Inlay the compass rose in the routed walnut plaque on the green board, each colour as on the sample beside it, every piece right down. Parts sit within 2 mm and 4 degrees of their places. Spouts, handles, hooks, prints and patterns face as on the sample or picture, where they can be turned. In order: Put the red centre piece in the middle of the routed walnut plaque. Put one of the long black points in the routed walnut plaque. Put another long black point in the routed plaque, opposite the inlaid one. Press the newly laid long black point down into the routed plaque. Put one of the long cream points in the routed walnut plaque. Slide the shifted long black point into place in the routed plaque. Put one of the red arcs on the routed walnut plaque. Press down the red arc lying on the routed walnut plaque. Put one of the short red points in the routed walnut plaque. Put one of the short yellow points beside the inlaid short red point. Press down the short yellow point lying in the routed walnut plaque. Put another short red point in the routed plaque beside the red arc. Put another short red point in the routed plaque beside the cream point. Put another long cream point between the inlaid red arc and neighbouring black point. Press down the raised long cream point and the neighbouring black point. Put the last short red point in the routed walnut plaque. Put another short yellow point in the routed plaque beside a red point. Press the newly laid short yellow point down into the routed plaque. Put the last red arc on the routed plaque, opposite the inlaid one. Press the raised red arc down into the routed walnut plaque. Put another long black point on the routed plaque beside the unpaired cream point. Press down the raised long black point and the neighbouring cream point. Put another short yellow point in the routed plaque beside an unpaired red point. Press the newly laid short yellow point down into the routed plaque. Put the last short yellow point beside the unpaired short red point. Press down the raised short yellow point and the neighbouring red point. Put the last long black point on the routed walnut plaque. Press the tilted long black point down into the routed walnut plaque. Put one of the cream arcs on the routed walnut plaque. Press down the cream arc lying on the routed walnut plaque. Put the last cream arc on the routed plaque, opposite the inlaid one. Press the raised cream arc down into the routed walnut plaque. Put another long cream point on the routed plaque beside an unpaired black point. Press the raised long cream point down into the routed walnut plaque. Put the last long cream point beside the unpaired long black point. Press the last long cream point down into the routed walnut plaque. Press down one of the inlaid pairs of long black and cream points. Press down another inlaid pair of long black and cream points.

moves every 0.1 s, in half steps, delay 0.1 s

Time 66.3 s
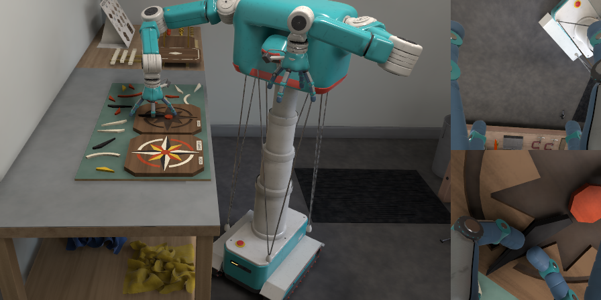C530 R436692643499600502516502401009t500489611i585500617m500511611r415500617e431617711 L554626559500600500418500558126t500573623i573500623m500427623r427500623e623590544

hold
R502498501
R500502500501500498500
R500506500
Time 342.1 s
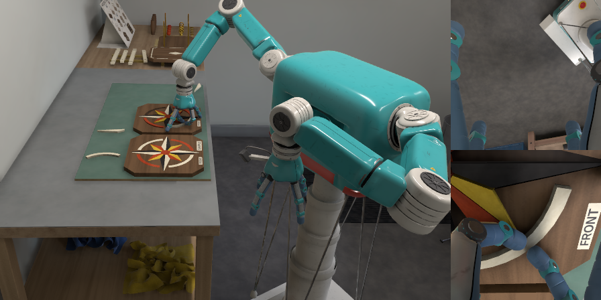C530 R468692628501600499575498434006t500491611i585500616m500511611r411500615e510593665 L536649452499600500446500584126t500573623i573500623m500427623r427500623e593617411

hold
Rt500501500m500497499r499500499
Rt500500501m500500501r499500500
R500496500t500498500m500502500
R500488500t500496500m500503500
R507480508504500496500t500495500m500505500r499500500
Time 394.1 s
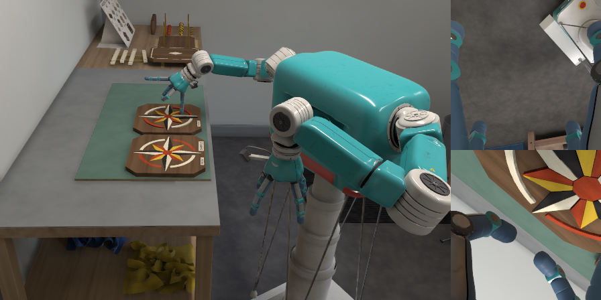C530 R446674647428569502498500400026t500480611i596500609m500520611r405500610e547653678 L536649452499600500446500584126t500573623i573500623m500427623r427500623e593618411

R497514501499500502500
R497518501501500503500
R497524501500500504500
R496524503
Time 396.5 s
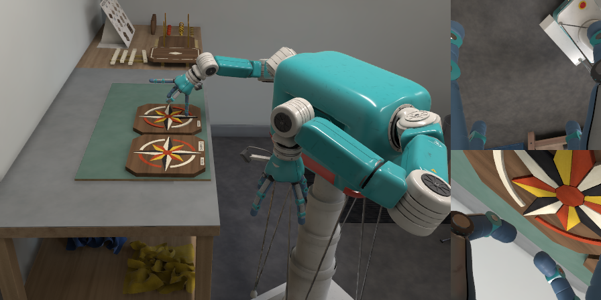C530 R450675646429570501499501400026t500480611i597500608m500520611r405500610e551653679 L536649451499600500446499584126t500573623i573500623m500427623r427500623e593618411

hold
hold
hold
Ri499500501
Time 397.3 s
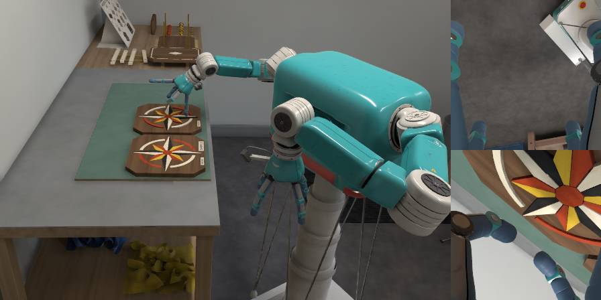C530 R450676646429570501499501400026t500480611i596500608m500520611r405500610e551653679 L536649451499600500446499584126t500573623i573500623m500427623r427500623e593618411

Ri499500500
Ri498500501
Ri502500499
Ri502500499
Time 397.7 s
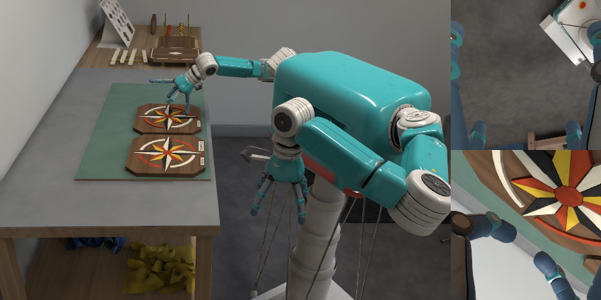C530 R450676646429571501499501400026t500480611i596500608m500520611r405500610e551653679 L536649452499600500446499584126t500573623i573500623m500427623r427500623e593618411

Ri501500499
Ri499500501
hold
R500514504498504508500
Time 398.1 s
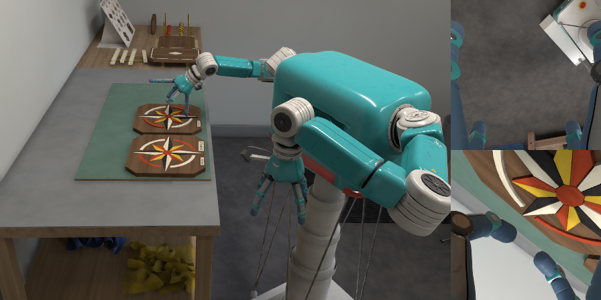C530 R450676646429570501499501400026t500480611i597500608m500520611r405500610e551653679 L536649451499600500446499584126t500573623i573500623m500427623r427500623e593618411

R503500504497504505500i498500501
R503488504
R501480503i501500499
R477484520500500504500
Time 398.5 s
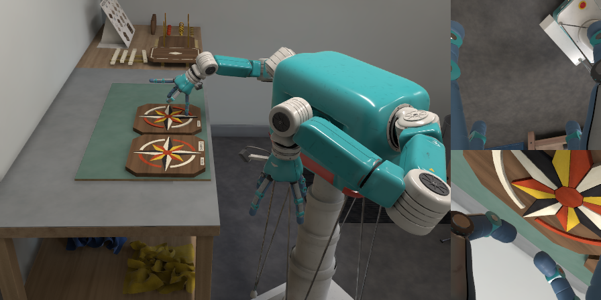C530 R451675647429571502498501400026t500480611i594500610m500520611r405500610e551653679 L536649452500600500446500584126t500573623i573500623m500427623r427500623e593618411

R445494546499500497500
R429500556500500496500
R432502555500500496500
R446504545500500496500
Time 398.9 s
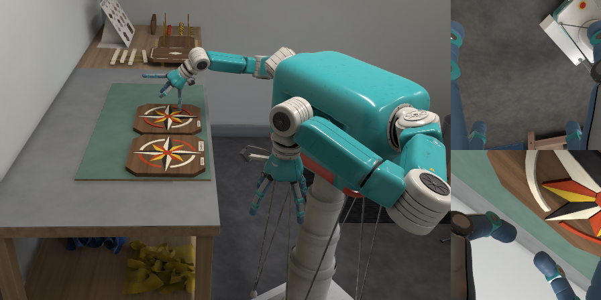C530 R441674654430571502498500400026t500480611i596500609m500520611r405500610e545649680 L536649452499600500446500584126t500573623i573500623m500427623r427500623e593617411

R463508533500500496500
R480510517
R493510505
R500510500
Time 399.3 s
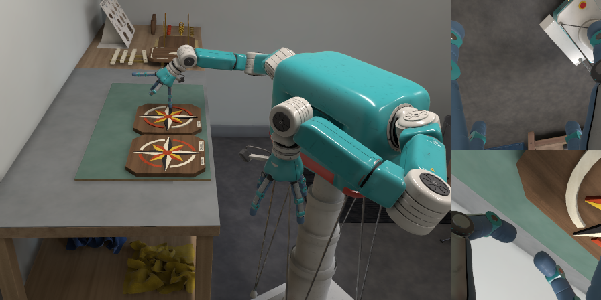C530 R432676662432573501498500400026t500480611i596500609m500520611r405500610e537647679 L536649452499600500446500584126t500573623i573500623m500427623r427500623e593617411

R500510500
R497516501500500504500
R497522501
R499526502i499500501
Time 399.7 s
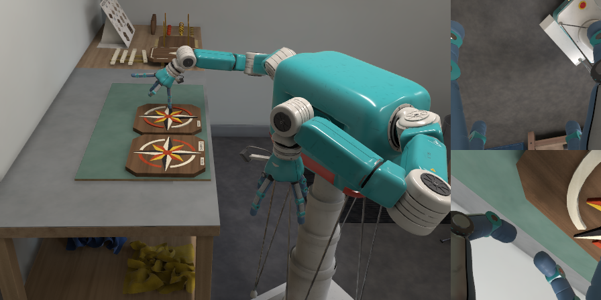C530 R431676661431573501499501400026t500480611i597500607m500520611r405500610e537647679 L536649452499600500446500584126t500573623i573500623m500427623r427500623e593617411

hold
Ri498500502
R503524504498502508500
hold
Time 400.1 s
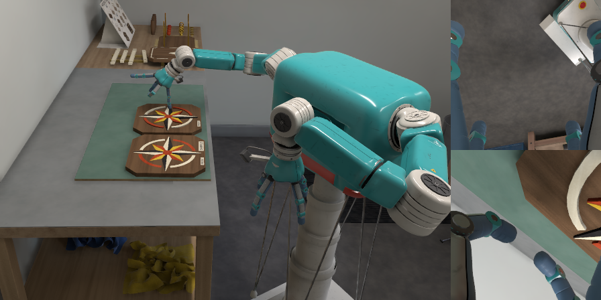C530 R431677661433574501499501400026t500480611i597500607m500520611r405500610e536647679 L536649451499600500446499584126t500573623i573500623m500427623r427500623e593618411

R503522504i498500502
R503512504497502505500
R507498504498502504500i499500501e513514497
R505488503i498500502
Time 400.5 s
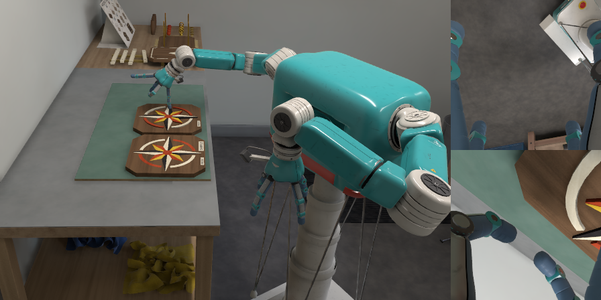C530 R431677661434575501499501400026t500480611i596500609m500520611r405500610e536646679 L536649452499600500446500584126t500573623i573500623m500427623r427500623e593618411

R501480498499502506500
R479484474i501500499
R452492445
R438498431
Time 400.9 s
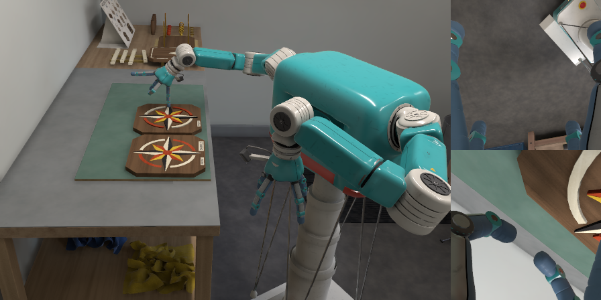C530 R430674659433574501498500400026t500480611i594500610m500520611r405500610e534647679 L536649452499600500446500584126t500573623i573500623m500427623r427500623e593617411

R438498431i502500498
R452500445
R467504463
R483508480
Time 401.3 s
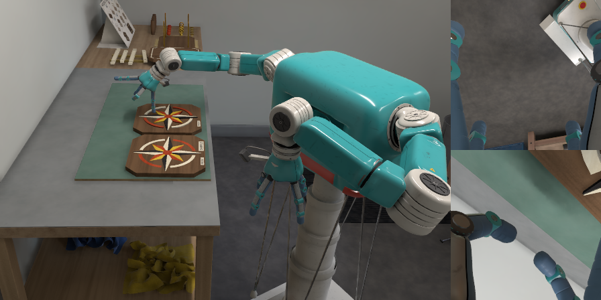C530 R417674645432574502498500400026t500480611i595500610m500520611r405500609e519645673 L536649452499600500446500584126t500573623i573500623m500427623r427500623e593617411

R495508493
R500510500
R499510502501500503500i501500499
R499516502500500504500i502500499
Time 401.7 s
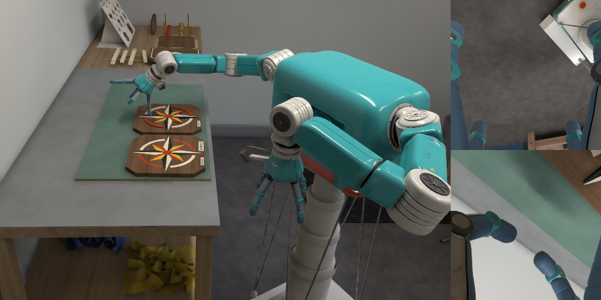C530 R414676642432573501498500400026t500480611i595500610m500520611r405500609e516646672 L536649452499600500446500584126t500573623i573500623m500427623r427500623e593617411

R497522501500500504500i502500498
R498526504i502500498
Ri501500499
Ri500500499
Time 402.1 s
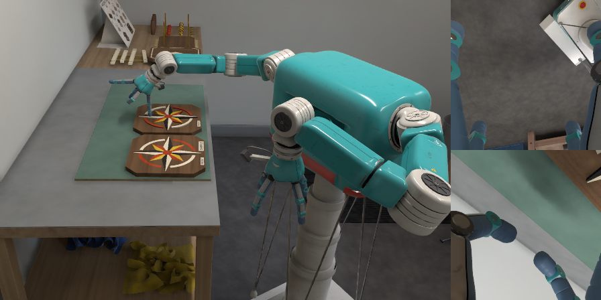C530 R414676642432573501499501400026t500480611i597500608m500520611r405500609e515646671 L536649452499600500446499584126t500573623i573500623m500427623r427500623e593617411

Ri499500500
hold
Ri501500499
Ri502500498
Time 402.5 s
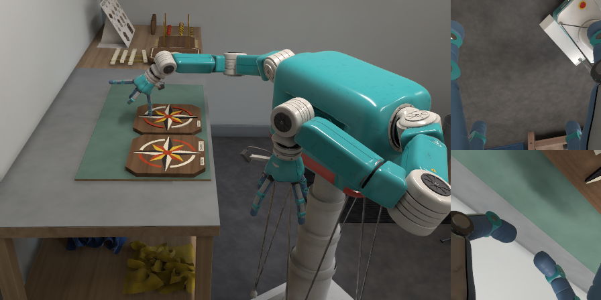C530 R414676642433574501499501400026t500480611i596500608m500520611r405500609e515646671 L536649452499600500446499584126t500573623i573500623m500427623r427500623e593617411

hold
R500522504
R503510504499502506500
R507498504499502502500i502500499
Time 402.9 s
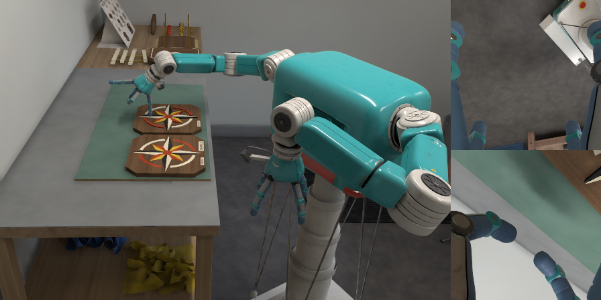C530 R414676642433574501498501400026t500480611i596500608m500520611r405500609e515646671 L536649452499600500446500584126t500573623i573500623m500427623r427500623e593617411

R505490503499500497500
R505482503497500492500t500496500i499500502m500504500
R513478506498502481500t500488501i498500502m500513502
R524476510501500471500t500485505m500521510
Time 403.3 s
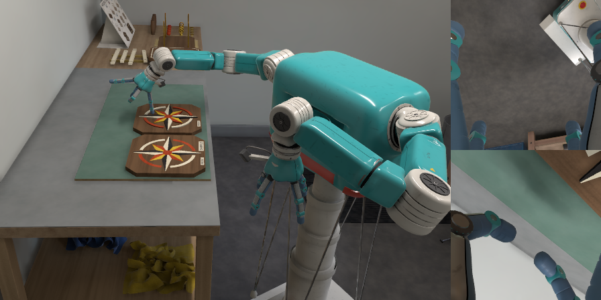C530 R415675642438579501498500400030t500478612i597500607m500521611r405500609e514643672 L536649452499600500446500584126t500573623i573500623m500427623r427500623e593617411

R542472514499500466500t500478511m500521511
R561468517498500463500m500517509
R576470522498500463500
R588474526500500464500
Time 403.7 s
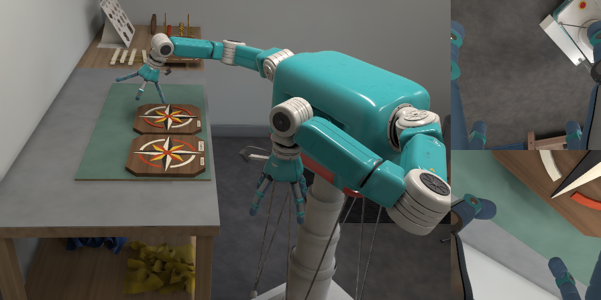C530 R427669646461592501498500400075t500456622i596500608m500544622r405500609e513634673 L536649452499600500446500584126t500573623i573500623m500427623r427500623e593617411

R595474530499500466500
R597476529499500470500t500499500
R597480529498500472500e544494520
R595482530499500475500e555478523
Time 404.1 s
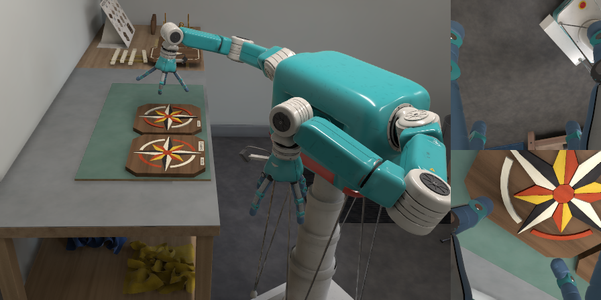C530 R448664652484599500498500400079t500454623i596500608m500546623r405500609e520632677 L536649452500600500446500584126t500573623i573500623m500427623r427500623e593617411

R582484523499500479500e548472520
R565488517499500484500e542488514
R547492514501500489500e525498508
R530494511501500494500e523494507
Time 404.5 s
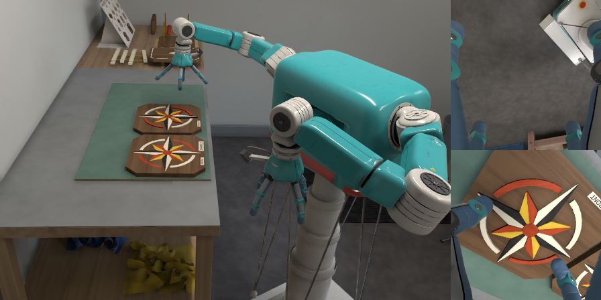C530 R465661657497600500498500400080t500453623i596500608m500546623r405500609e530628681 L536649452499600500446500584126t500573623i573500623m500427623r427500623e593617411

R518496504500500496500e512494504
R506496501e502490501
Re500498500
hold
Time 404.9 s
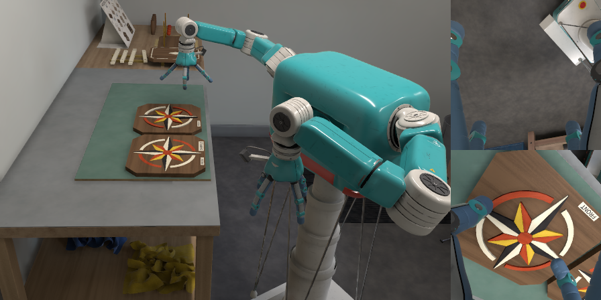C530 R468661658500600500498500400080t500453623i596500608m500546623r405500609e533627682 L536649452500600500446500584126t500573623i573500623m500427623r427500623e593618411

hold
hold
hold
hold
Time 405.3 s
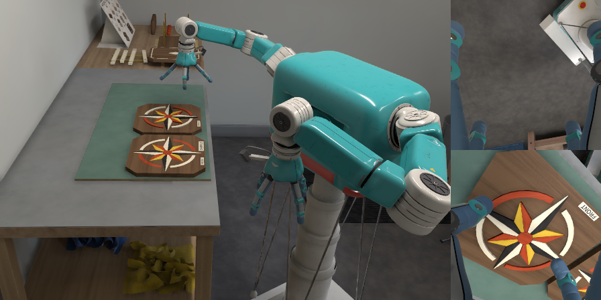C530 R468661658500600500498500400080t500453623i596500608m500546623r405500609e533627682 L536649452499600500446500584126t500573623i573500623m500427623r427500623e593617411

hold
hold
hold
hold
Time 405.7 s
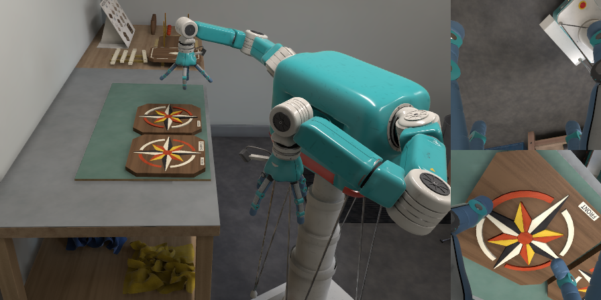C530 R468661658500600500498500400080t500453623i596500608m500546623r405500609e533627682 L536649452499600500446500584126t500573623i573500623m500427623r427500623e593617411

done
